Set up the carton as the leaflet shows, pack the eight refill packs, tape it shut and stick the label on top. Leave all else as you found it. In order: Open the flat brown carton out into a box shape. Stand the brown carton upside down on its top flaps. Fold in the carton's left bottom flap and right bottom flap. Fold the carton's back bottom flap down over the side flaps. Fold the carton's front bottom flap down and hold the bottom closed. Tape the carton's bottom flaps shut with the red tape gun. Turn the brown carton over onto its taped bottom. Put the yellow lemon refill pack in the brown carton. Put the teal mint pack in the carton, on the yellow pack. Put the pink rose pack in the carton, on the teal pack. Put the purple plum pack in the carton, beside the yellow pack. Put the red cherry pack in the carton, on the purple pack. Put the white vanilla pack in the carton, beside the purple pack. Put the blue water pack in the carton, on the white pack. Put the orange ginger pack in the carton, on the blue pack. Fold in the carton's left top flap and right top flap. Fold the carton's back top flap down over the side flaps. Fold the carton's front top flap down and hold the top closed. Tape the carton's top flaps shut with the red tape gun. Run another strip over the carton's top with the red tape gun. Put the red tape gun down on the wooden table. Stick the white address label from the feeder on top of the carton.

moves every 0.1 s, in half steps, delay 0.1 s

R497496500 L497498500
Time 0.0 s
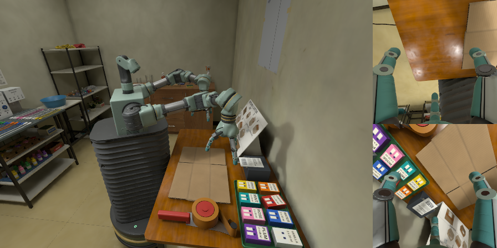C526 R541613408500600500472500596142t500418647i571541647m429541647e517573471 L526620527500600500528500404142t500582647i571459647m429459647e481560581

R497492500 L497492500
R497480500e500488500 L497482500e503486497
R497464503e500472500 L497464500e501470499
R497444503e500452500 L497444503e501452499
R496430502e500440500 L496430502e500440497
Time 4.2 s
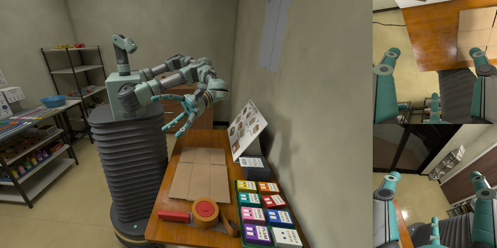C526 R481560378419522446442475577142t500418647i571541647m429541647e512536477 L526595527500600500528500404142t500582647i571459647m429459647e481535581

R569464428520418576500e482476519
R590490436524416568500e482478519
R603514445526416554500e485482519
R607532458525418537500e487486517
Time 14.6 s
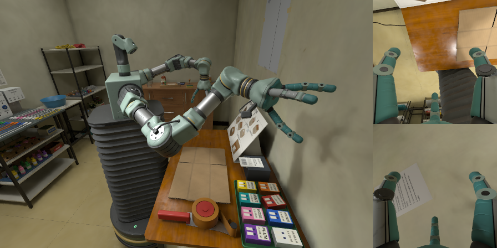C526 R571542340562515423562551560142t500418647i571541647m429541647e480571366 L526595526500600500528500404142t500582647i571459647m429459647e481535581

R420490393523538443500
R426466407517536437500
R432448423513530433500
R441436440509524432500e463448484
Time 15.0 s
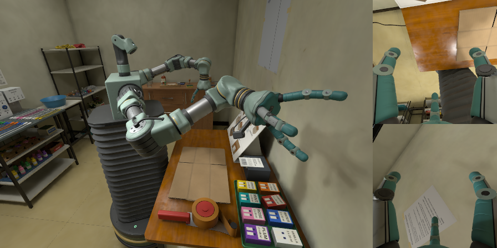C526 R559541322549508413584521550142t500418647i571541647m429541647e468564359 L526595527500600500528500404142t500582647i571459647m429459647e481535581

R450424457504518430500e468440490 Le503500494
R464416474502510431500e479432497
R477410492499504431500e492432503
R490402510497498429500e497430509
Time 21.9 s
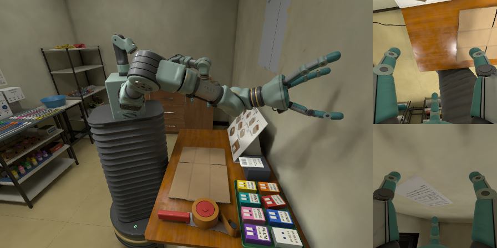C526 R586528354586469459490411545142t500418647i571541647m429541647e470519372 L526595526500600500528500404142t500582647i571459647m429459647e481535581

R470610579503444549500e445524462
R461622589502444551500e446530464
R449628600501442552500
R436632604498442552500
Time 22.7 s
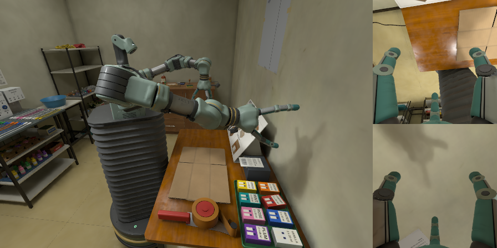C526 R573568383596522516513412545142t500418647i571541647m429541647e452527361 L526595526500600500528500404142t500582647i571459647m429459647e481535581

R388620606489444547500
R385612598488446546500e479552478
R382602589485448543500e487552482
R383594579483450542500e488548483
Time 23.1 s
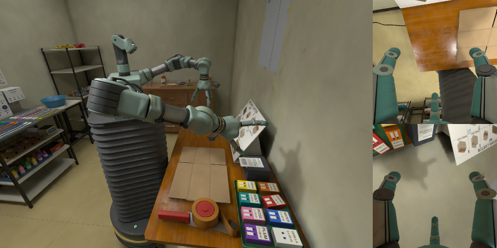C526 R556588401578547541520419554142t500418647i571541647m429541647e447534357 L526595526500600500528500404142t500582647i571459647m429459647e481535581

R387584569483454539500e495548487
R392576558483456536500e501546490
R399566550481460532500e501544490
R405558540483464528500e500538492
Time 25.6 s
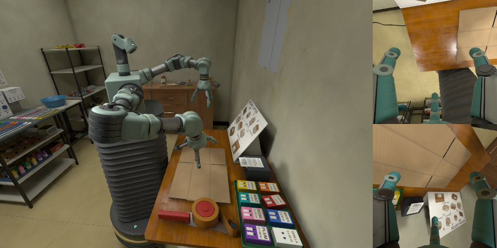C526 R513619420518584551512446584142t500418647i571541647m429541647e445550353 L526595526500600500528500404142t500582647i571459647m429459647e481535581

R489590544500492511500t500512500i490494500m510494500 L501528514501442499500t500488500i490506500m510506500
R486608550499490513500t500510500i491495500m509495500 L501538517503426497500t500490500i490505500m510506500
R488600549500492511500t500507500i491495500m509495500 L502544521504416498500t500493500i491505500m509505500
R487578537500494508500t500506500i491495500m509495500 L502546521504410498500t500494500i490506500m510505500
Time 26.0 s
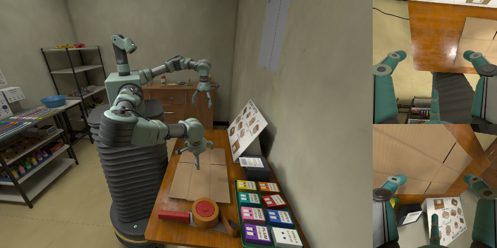C526 R512630425512585552511447584124t500430647i560535647m440535647e453555354 L527598528500600501551501414123t500570647i560465647m440465647e481538582

R490546523t500505500i491495500m509495500 L499546521503408497500t500495500i491506500m510505500
Rt500506500i491495500m509495500 L499546521503408497500t500494500i491506500m509506500
Rt500507500i491495500m509494500 L499546521504408496500t500493500i490506500m509506500
Rt500508500i491494500m509494500 L502546521504408496500t500492500i490505500m510506500
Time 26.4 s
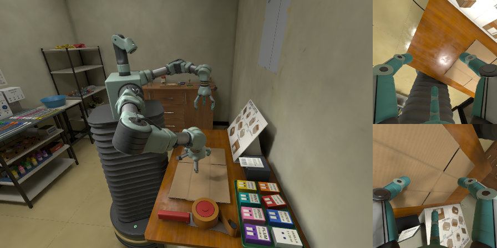C526 R510641430507585553511447584103t500438647i550529647m450529647e459560356 L527606531501600503586501448101t500562647i549472647m451471647e482544584

Rt500508500i490494500m510494500 L502546521504406496500t500492500i490506500m510506500
Rt500508500i490494500m510494500 L502548521503406494500t500492500i490506500m510506500
Rt500508500i490494500m510494500 L502548521503406494500t500492500i490506500m511506500e503554506
Rt500508500i489494500m511494500 L501548523503408494500t500491500i494503500m506503500e502560507
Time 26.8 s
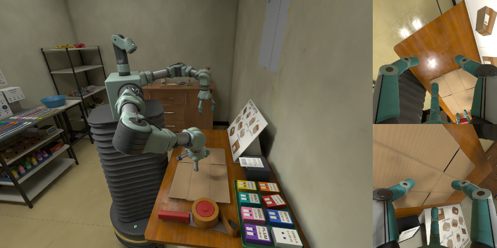C526 R510641430507585553511447584075t500449647i537521647m463521647e459561356 L528615535501600506600499503073t500551647i536480647m464480647e482553586

Rt500511500i489494500m511494500 L501546523503408494500t500489500i495503500m505503500e502554504
Rt500512499i489494499m512494499 L501546523504408493500t500488500i496502500m503502500e502552504
Rt500513499i489494499m511494499 L501546520504406493500t500497499i495503499m505503499
Rt500513500i495497500m505497500 L501548520503406491500t500489497i484509495m516509495
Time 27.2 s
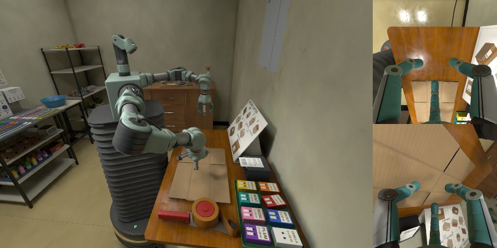C526 R510641430507585553511447584051t500460647i526515647m474515647e459561356 L529621538501600507589496545057t500540647i530483647m470483647e482559587

Rt500512500i496498500m504497500 L501546520503408491500t500497499i497502499m503502499
Rt500511500i497498500 L501548523503408491500t500488498i489506496m511506496
Rt500505498i490494496m510494496 L501552523503412491500t500500501i508495502m492495502
Rt500502500i499499500m501500500 L502554524503418491500
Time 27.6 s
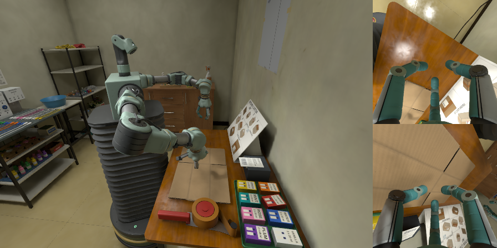C526 R510641430507585553511447584030t500475647i520511647m481511647e459561356 L529629541501600509556492583038t500532645i521488645m479488645e482567588

Rt500506498i493496497m508496497 L504556525501434493500
Rt500514495i485492492m515492492 L502552524503452494500t500502501i504498501m496498501
Rt500501500i499500500m500500501 L501538517501472496500
Rt500495503i508504504m492505504
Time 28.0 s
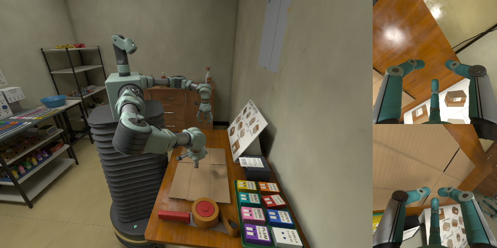C526 R510641430507585553511447584011t500484644i511506643m490506643e459561356 L530638545501599510519490598049t500533646i528484646m472484646e480575589

hold
hold
hold
Rm499500500
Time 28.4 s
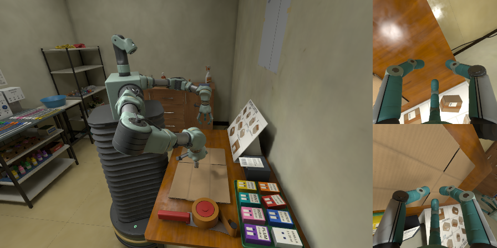C526 R510641430507585553511447584025t500479647i518510647m483510647e459561356 L530641546501599511513489599050t500533647i528484646m472484646e480577589

L497496503
L494494503
hold
hold
hold
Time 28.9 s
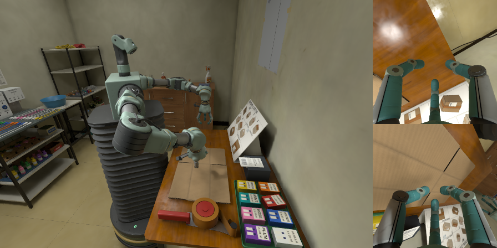C526 R510641430507585553511447584026t500479647i518510647m482510647e459561356 L530641546501599511513489599050t500533647i528484646m472484646e479577590

hold
B498497500
B493488500
B486474500
B479461499
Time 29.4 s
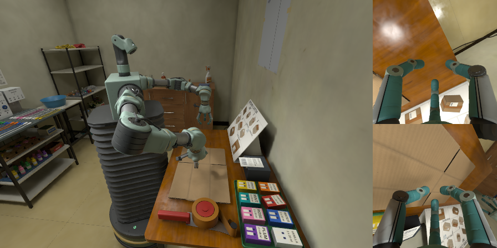C526 R510641428507585552511447584026t500479647i518510647m482510647e458561354 L529641544501599510513490599050t500533647i528484646m472484646e479577588

B474451499
B470446499
B470445499
B472449499
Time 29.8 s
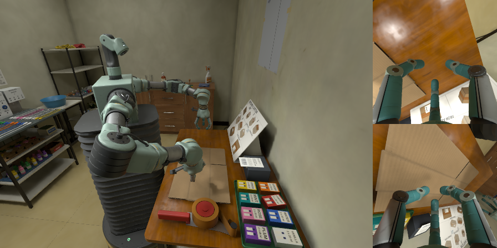C526 R504641404507585553511447584026t500479647i518510647m482510647e453561334 L525640520501599511513489598050t500533647i528484646m472484646e475577568

R500496508 B477457499
B482468500
B490482500
hold
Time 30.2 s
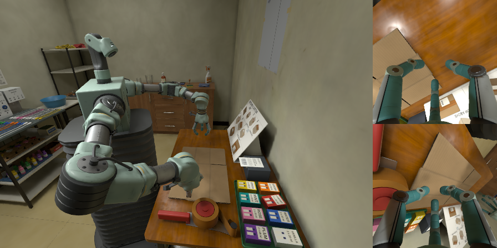C526 R501641386507585553511447584026t500479647i518510647m482510647e450561314 L521640502501599511514489598050t500533647i528484646m472484646e471577548

hold
hold
hold
hold
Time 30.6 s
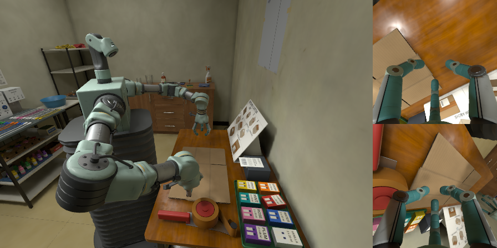C526 R501641387507585552511447584026t500479647i518510647m482510647e449561312 L521641503501599510513490599050t500533647i528484646m472484646e470577546

hold
hold
hold
hold
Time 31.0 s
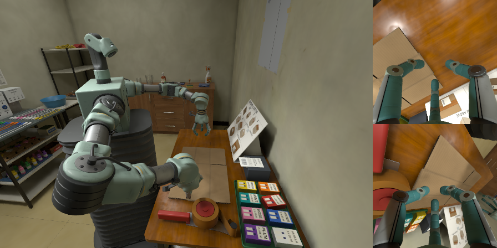C526 R500641386507585553511447584026t500479647i518510647m482510647e449561312 L521641501501599511514489598050t500533647i528484646m472484646e470577546

R496520502497500500500 L497522500
R493546499 L497546494
R491574497 L495580493
R493588499497500500500 L497598494499500499500
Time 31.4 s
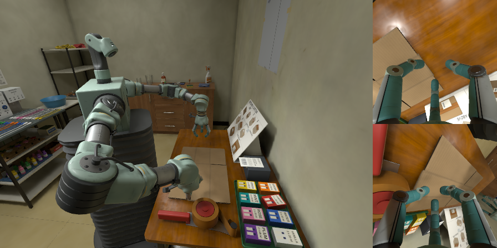C526 R500645386507585552511448584026t500479647i518510647m482510647e450562312 L521645501501599511514489598050t500533647i528484646m472484646e470579545

R496584502 L496598496
R496570504 L497586497
R499546507 L496560496
R497528509 L495538493
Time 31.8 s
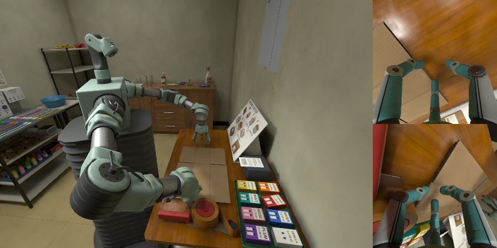C526 R500658386507586551511448585026t500479647i518510647m482510647e454568314 L521660501501599510513490599050t500533647i528484646m472484646e469588543

R498512511500500500500 L495518490
R499502513 L495508490
R501490514503500500500 L495504493
R501478514504500498500
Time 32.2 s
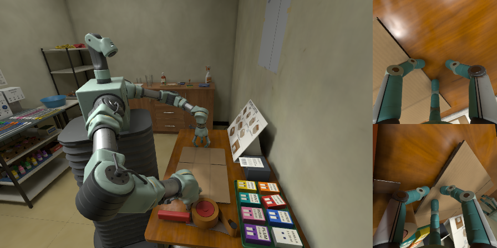C526 R500661388507586551511448585026t500478647i518510647m482510647e456570315 L520663499502599510513490599049t500533647i529485646m472485646e469591541

R501468514507500498500 Li500497501m499498501
R501460517510500498500t500503499 Lm499497501
R501454520t500504498 Li500496501m499496501
R501446523508500500500t500506498 Li500495501m499495501
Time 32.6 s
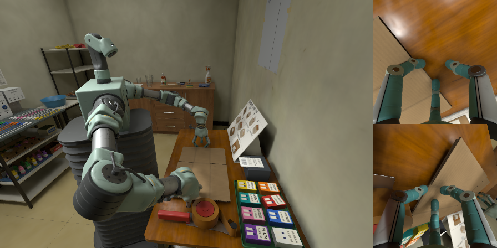C526 R500657389507584554511446583029t500474648i518510647m482510647e455569315 L520663499502599510513490599048t500533647i528486646m472486646e469592541

R501440525t500508497 Li500494501
R502434527t500510497 Lm499494501
R501434531504498498500t500512496 L496502499i501493501m499493501
R501434534t500514496 L496500499i501492502
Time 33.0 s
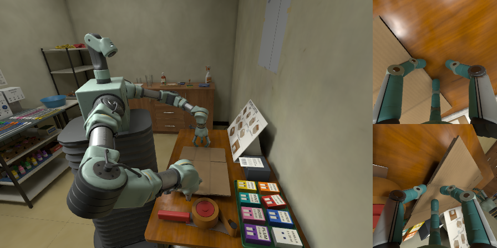C526 R500648391507583555512444582031t500472648i518510647m482510647e453566314 L521663500502599510513489599048t500533647i528487646m472487646e469592541

R501442534t500515496 Li501491502m499491502
R501452534t500515495 Li502489502
R502468527t500516495 Lm499489502
Rt500516495 L494500489i503487501
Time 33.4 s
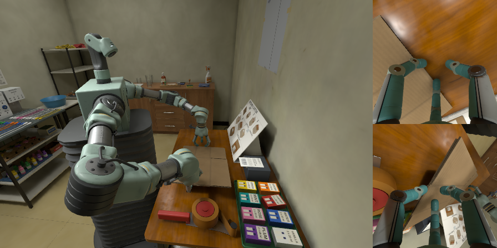C526 R501639394508583555511444582028t500475647i518510647m482510647e452564313 L521663501502599511513489599047t500533647i527489646m471488647e468591542

Rt500516495 L492500488i503486501m499488501
Rt500514495 Li503485501m499487501
R497498509t500507497 L494500492499500501500i503487501m499488501
Rt500505498
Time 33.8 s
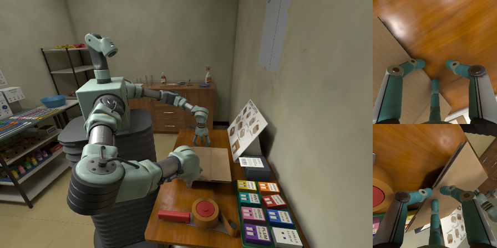C526 R501638395507583556511444582022t500485645i518511647m482511647e453564313 L521663501502599511513489599049t500533647i528485646m472484647e469591542

Rt500504499
R496496510t500503499 L492500488t500508500i510484500m491485500
R498486514t500501500 L492500485i512483500m489485500
R499474521t500501500 L491498481496502502500i513482500m488484500
R502460527t500499500i500500499 L490498472i513483501m488485500
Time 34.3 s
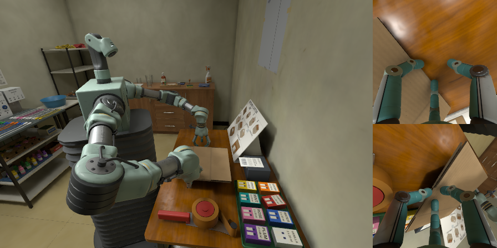C526 R501638396507582556511443582022t500484645i518510647m482511647e453564313 L521663501502599511512489599056t500539647i530482646m471482646e469591542

R503450530 L492500462493502502500i512484501m489486500
R501444531t500499501 L490500449490502502500m489486500
R500444533t500499502i500500501 L488498440483502503500i513485501m489486500
R500446533t500498502i500500501 L486496430476502502500
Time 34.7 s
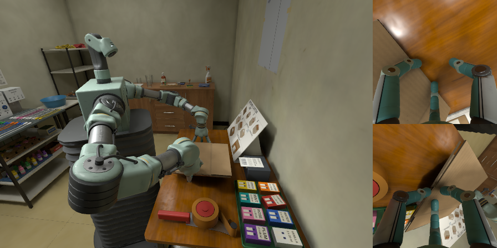C526 R502630398508583556511444582023t500483644i518510646m482510647e453563313 L520663498501600509513491599064t500541647i533480646m466480646e469592540

R501452537t500496503 L486492424463502504500i513485500m490487500
R502462542t500494504 L487486423452502505500
R503474555t500492504 L488480431439502507500
R505488568t500490505 L490476447432502508500m496489500
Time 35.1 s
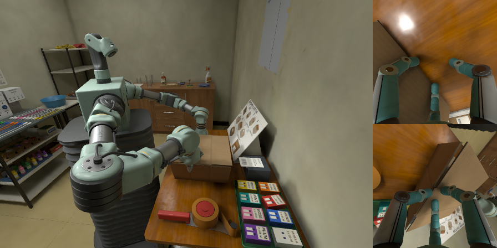C526 R502621403508582556511443582022t500486644i518512647m482511647e455563314 L519663489499600495513506599072t500541647i539477647m460478646e468595539

R506502582t500490505 L493474469427500511500i506489500m497490501
R509516593501500501500t500495502i500497500e585552549 L497476494425500510500i505492500m498493500
R508528597501500501500t500501499i500495500m500496500 L499478516425500510500i503495500m499496500
R508538597503500500500t500503498i500494499 L503480532427500508500i501497500m501498500
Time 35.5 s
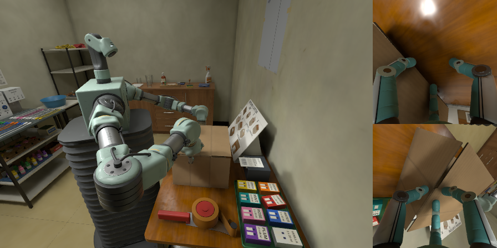C526 R504619414508582557510442581031t500476649i518514647m482514647e464569319 L518659482494591460512541591078t500541647i541471647m459471647e462602544

R506544590503500500500 L503482544434500507500i498499500m504502500
R506548582503502500500i500492499m499493499 L506484546439500507500i497501500m506504500
R505542568504502498500i500497500m500497500 L505486548449500505500i496502500m504508500
R503540555504500498500 L503488547458498504500i496503500m503507500
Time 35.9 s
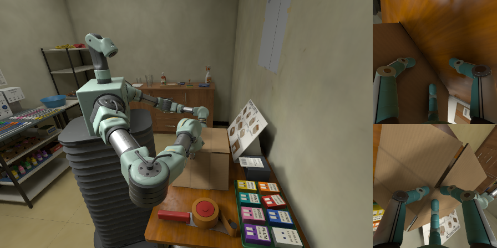C526 R505625428508581559510441580026t500478647i519509646m482510647e476578328 L519657486490570429509571569076t500541647i540471647m462472647e457608547

R501532540504500498500i499502500m500501500 L501490540468498503500i496503500m501505500
R500524527m500502500 L500492527479500502500i497504500
R499514516i500502500 L499494518487500502500i498504500
Rt500499500 Li499502499
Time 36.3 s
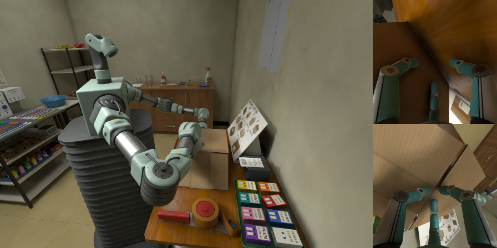C526 R506631436508579560510439579024t500481646i518509646m482510647e480584333 L520655493489553416508585553067t500541647i535478647m464479647e457608547

hold
R497502503t500497501 L497496500499500501500
R497502503t500496502 L497496500
Rt500496502 L497496500i501498500
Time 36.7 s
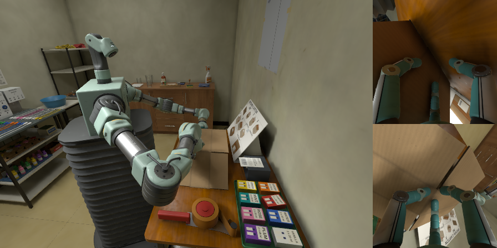C526 R507632436508579561510439578024t500481645i518510646m482510647e481584333 L520655494489552415507586551065t500541647i534481646m464480647e457608546

R497502503t500495502
L497496503
R496502504t500494502 L497496503499500499500i502497501m500498500
R496504504t500494503 Li502496501
Rt500493503
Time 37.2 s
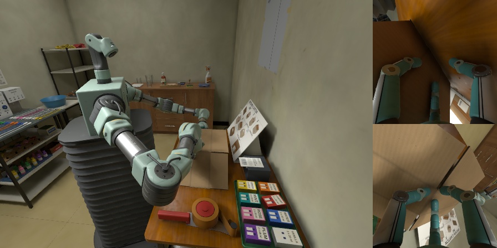C526 R507632436509579560510439579024t500481645i518510646m482510647e481585334 L520655494489551415507586551065t500541647i535481647m465481647e457608546

L496496502m500497500
Rt500492503 L496496502499500501500
Li501496500
R497506506t500491504 L497496503
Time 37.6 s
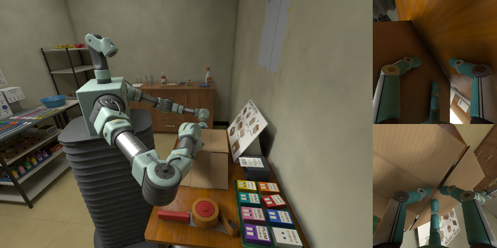C526 R506632436509579560510439579024t500481645i518510646m482510647e481585334 L520655494489551415507586550066t500541647i536480647m465480647e457608546

hold
Rt500490504 L499494501499500499500
hold
Rt500489504 L499494501
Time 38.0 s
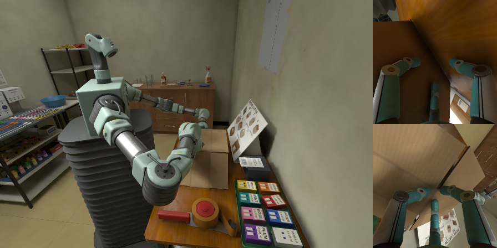C526 R507632437509579560510439579024t500481646i518510646m482510647e481585334 L520655495489550414507586550066t500541647i536480647m465480647e458607546

R497508506
Rt500488504 L497496503i500497499
L497496503499500501500
Rt500487504
Rt500487505
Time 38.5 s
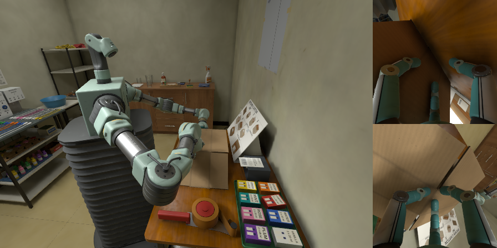C526 R507632437509579560510439579024t500481646i518510646m482510647e481585334 L520655495489550414507587549066t500541647i535480646m465480647e458607546

R497510506t500486505 L497496503
Lm499498500
Rt500486505
Rt500485505 L497496503499500499500i501496501
hold
R496512507t500484505 L497496503
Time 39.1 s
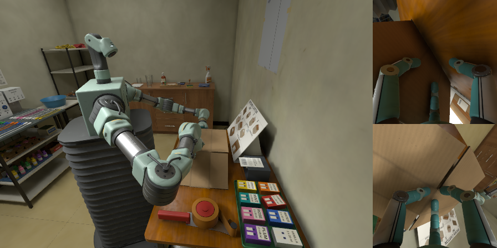C526 R507632437509579560510439579025t500481646i518510646m482510647e481585334 L520655495488549414507587549066t500541647i535479646m465479647e458607545

L497496503499500501500
Li501498500
R497512506504500501500
Lm500499500
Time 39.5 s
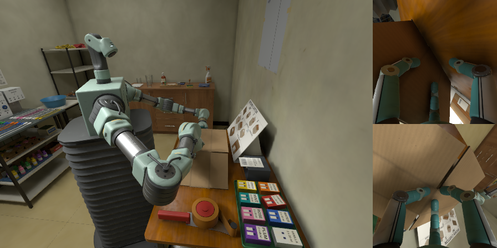C526 R507632437509579560510439579025t500481646i518510646m482510647e481585334 L520654495488549413507587548067t500541647i536478647m464479647e458607545

R496512502513500501500 L497498503
R496512496523500499500
R494512489532500497500 Li500499500m500500499
R491510483542500496500 Lm500501500
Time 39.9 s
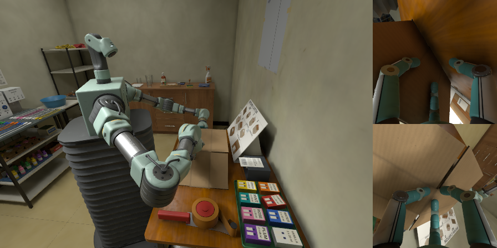C526 R507631437509576564510435576025t500481646i518510646m482510647e479585332 L520654496488549413506587548067t500541647i536478647m464478647e459607545

R494506483539500496500
R494504489528500496500
R498504496
Rt500489503 Li499500500
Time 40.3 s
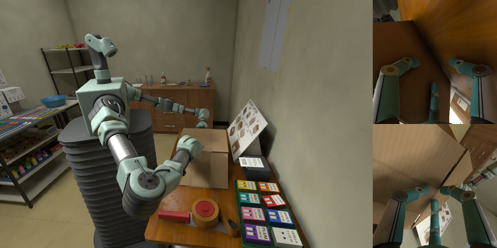C526 R506632434510562578508422562028t500476648i518510646m482510647e470585326 L520654496488549413506587548067t500541647i536478647m464479647e459607545

Rt500491502
Rt500492502
R499502501503500500500t500493502 Li500501500
R496502499510500498500t500494502
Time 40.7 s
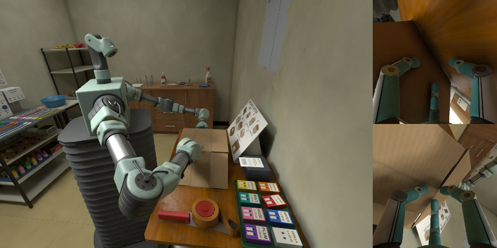C526 R506632434511560579508420560028t500476647i518510646m482510647e469585325 L520654496488549413506587548067t500541647i535479647m464479647e459607545

R497500494518500498500
Rt500495502
Rt500496501
Rt500497501
